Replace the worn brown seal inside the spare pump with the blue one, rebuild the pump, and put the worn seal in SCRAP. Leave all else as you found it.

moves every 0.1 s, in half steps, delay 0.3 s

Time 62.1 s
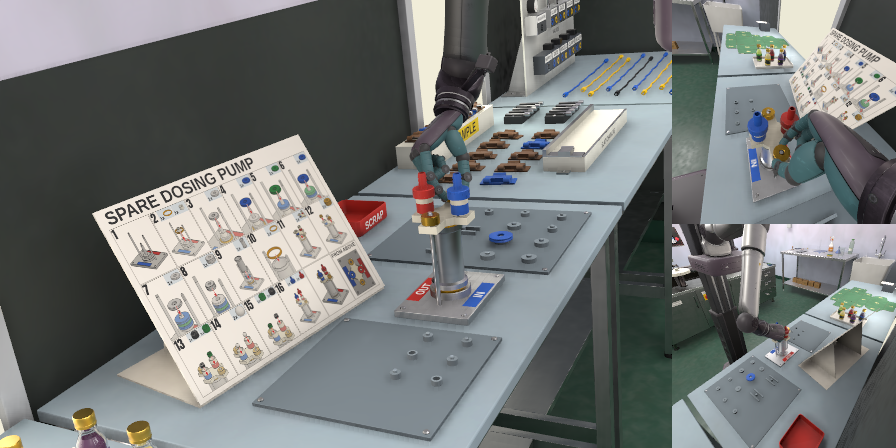C520 R534606564520588457409500458012t516528624i516565625m507545563r490543556l478542551e549492549

hold
hold
hold
hold
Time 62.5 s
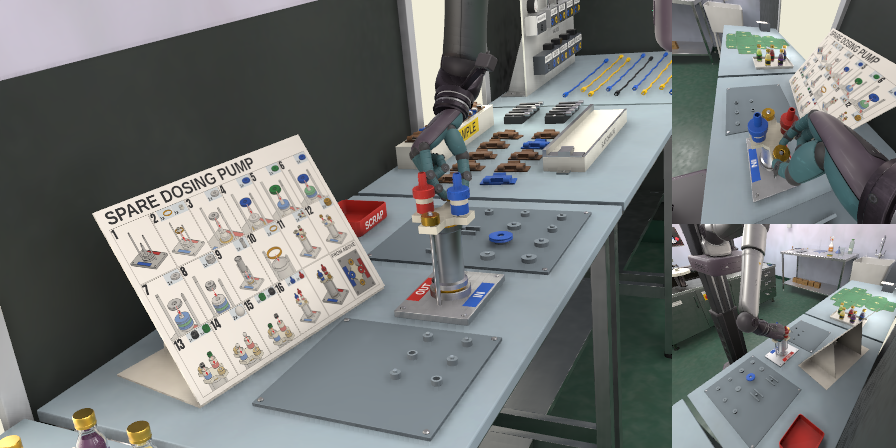C520 R534605564520588457409500458012t515528624i516565625m507545563r490543556l478542551e549491549

R502488501
R502480501
R506466501502500501500
R514460499500504500500t502514497i501488497
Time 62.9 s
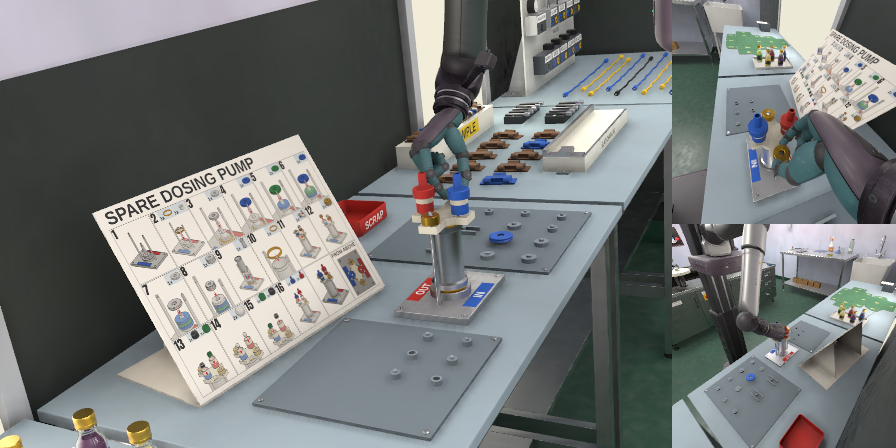C520 R534605564520588457409500458012t515528624i516565625m507545563r490543556l478542551e549490549

R544466490500516500500
R577480480500530500500
R608498473500544500500
R623518467500552500500
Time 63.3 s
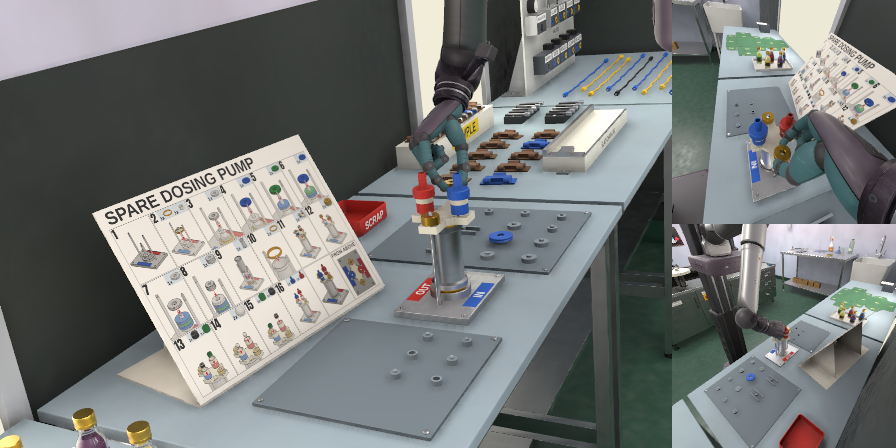C520 R535601564519588457409500459011t514529624i516565625m507545563r490543556l478542551e549487548

R618550467500552500500
R599580470500548500500
R566608475498538499500
R540626481499530497500
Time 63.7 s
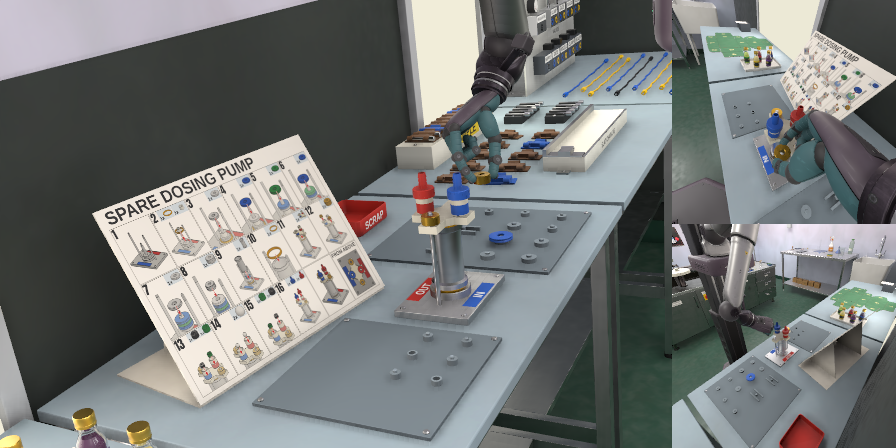C520 R548600560510588454402500478011t515529624i516566625m507545563r490543556l478542551e553481551

R522632485501524498500
R514630487500520500500
R510614490502518501500
R507594492502514501500
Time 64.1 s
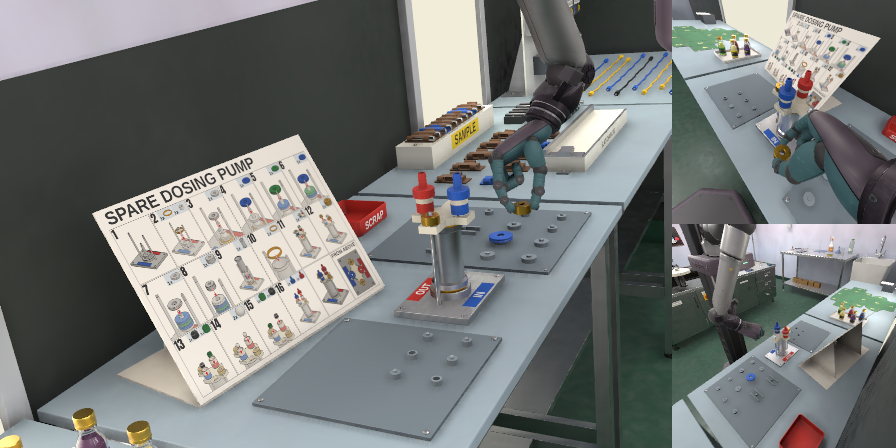C520 R561618556499588452400500503011t515529624i516566625m507545563r490543556l478542551e559497562

R504568493
R503546495
R502532496
R503526499500502500500
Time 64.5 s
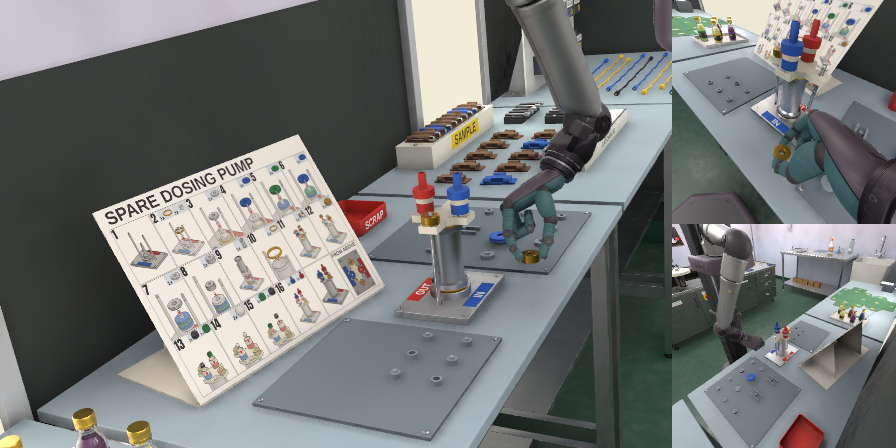C520 R562636554494588453401500512011t515529624i516566625m507545563r490543556l478542551e564512565

R502524501
R502522501
hold
hold
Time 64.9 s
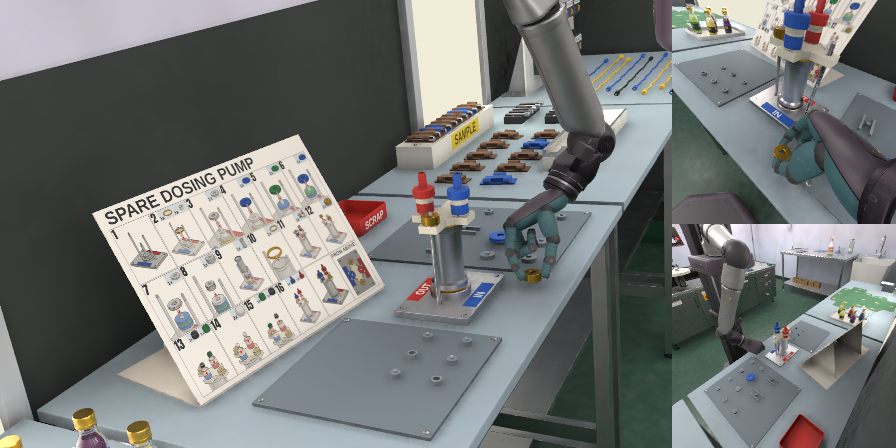C520 R562642554493588453401500514011t515529624i516566625m507545563r490543556l478542551e565517565

R501502498502500501500
hold
hold
hold
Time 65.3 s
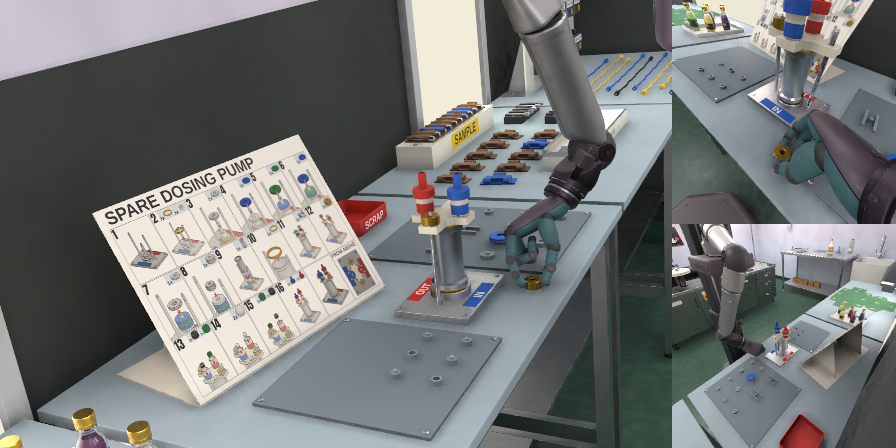C520 R562644554493588453401500514011t515529624i516566625m507545563r490543556l478542551e565519565

Rt501506498i500493498
Rt499500500i500499500
Rt500498500i500502500
Rt500496500i501504500
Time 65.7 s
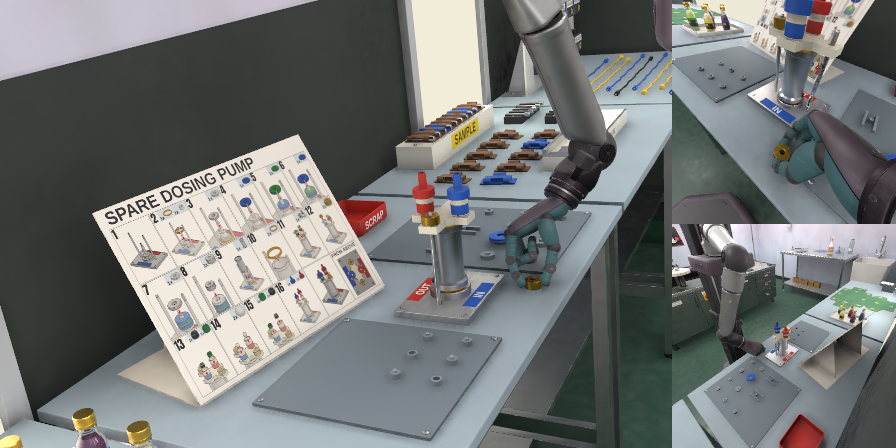C520 R562644554493588453401500514011t515529624i516566625m507545563r490543556l478542551e565519565

Rt500492500i500507500m500499503r500499502l500499501
Rt500492500m500500506r500497503l501498505
Rt499492500i499503500m500500506r500499505l500499503
Rm500500506r500499503l501498504
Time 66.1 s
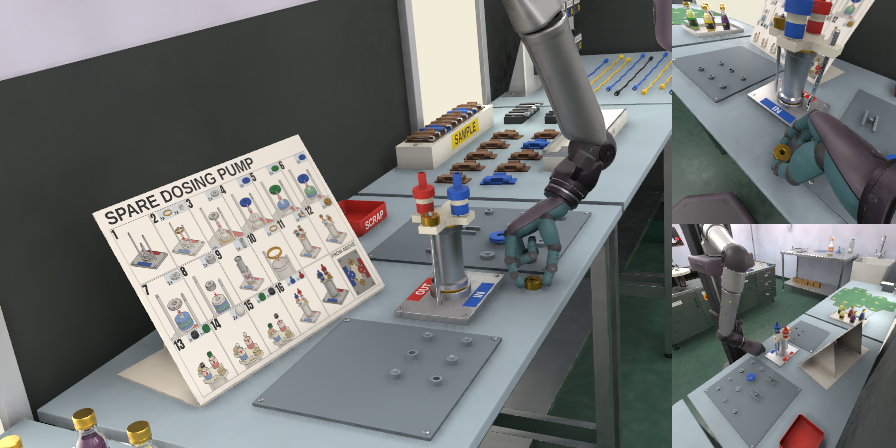C520 R562644554493588453401500514018t516525624i516570625m507544564r490543556l478542551e565519565

R503498499m500499505r500500502l501498503
Rr500500502l501498503
R503492499m500500502r500500502l500500502
R501478498t500502500r500500502e488484493
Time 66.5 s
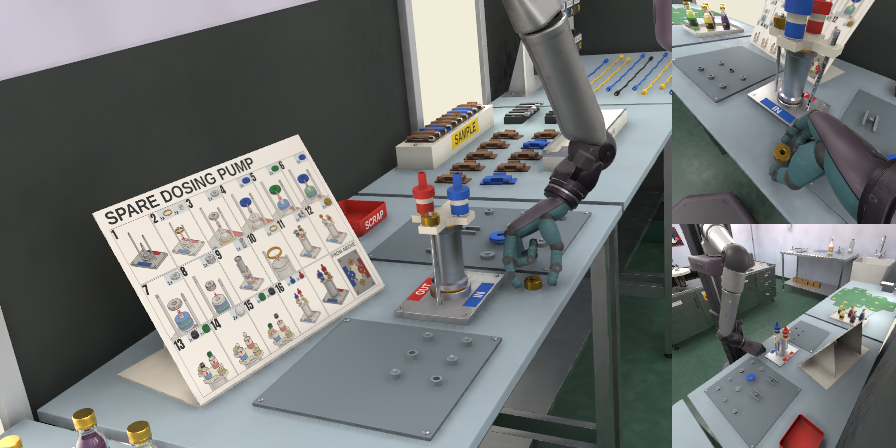C520 R562644554493588453401500514026t515518624i515574625m507544572r490541561l479539556e565519565

R501464498r500500502l500500501e485470494
R499452497503504499500t500503500r500500502l500500502
R498432495507510499500i500498500r500500502l500500501
R499410490515516497500t501506499i501493499m500500499r500500501l500501499
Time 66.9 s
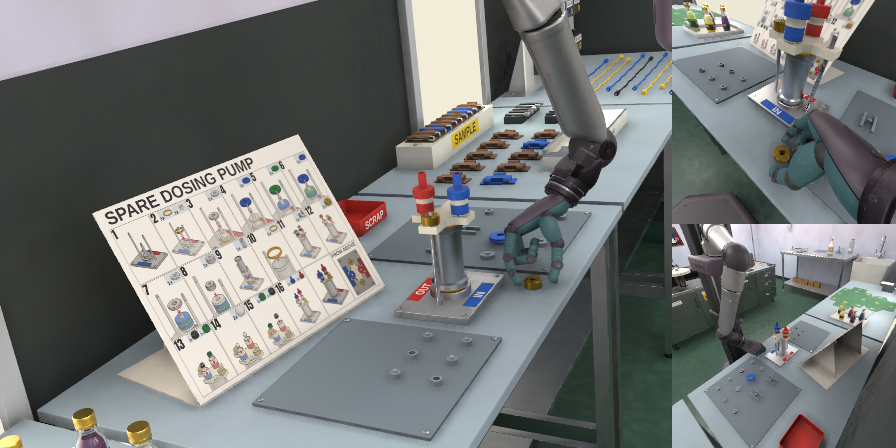C520 R562642554493588453401500514025t515519624i515574625m507544574r490541564l479539558e564517565

R496388486521524495500t500502500i500498500m500500501r500500501l501500500
R495370484526530494500t500507499i500494499m500500499r500500499l501500499
R489358478531536489500t500499501i500503501m499500501r500500501l500500501e466342445
R480354471534540487500e458336413
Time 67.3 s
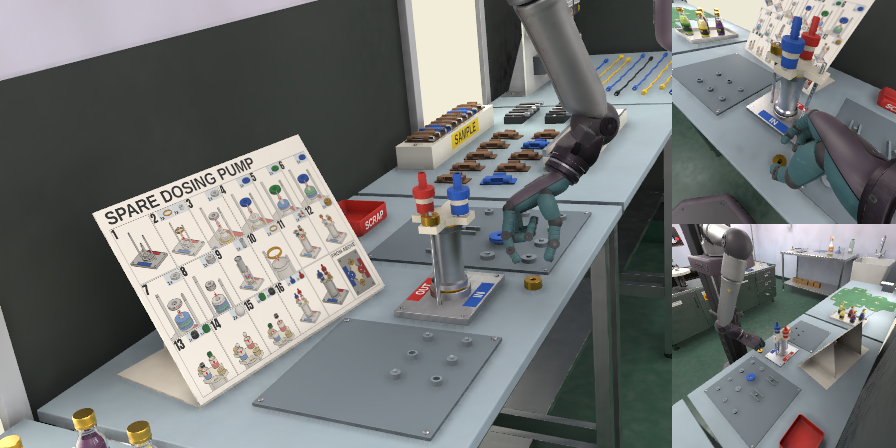C520 R562629553491591460402500522018t515523624i516569625m507544573r490541565l479539559e561503564

R466362463536546483500m500500501l500500501e452338378
R453380456538550480500e448346340
R444400451538554477500e451362305
R436424449534552475500e461386283
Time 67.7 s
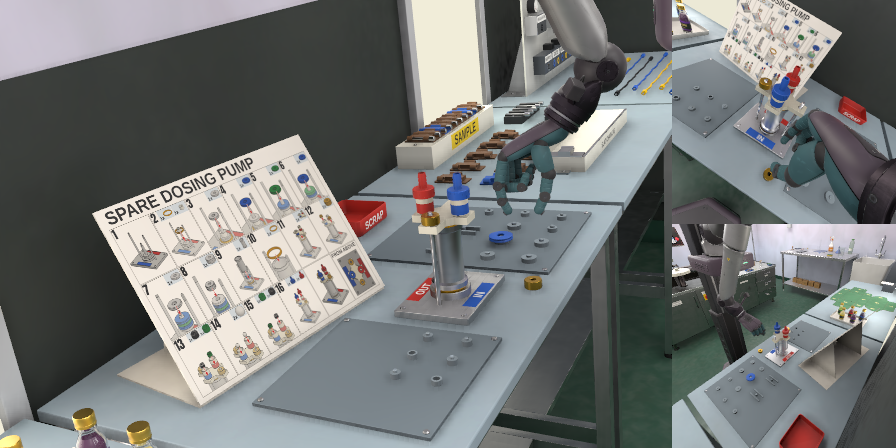C520 R558607551490597480409500542020t515522625i516572626m506544574r490541566l478539560e555477552

R432442449530552475500e476408264
R435458453524546477500e492438277
R441472458518538480500e501466298
R447482464514532483500e508492318
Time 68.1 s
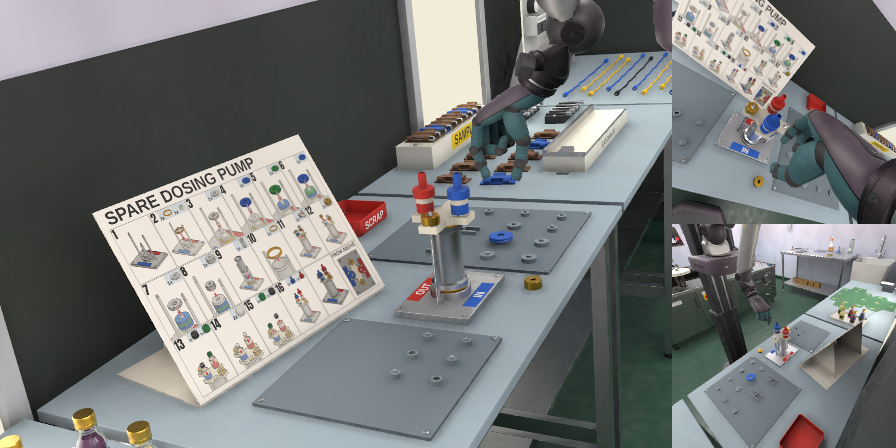C520 R548593545501600502425500566021t515522625i516572626m506544574r490541566l479539560e548457520

R452490471511528483500e511516312
R454492472511528483500e522550284
R455502473508524486500e535608243
R451498473506522489500e562668224
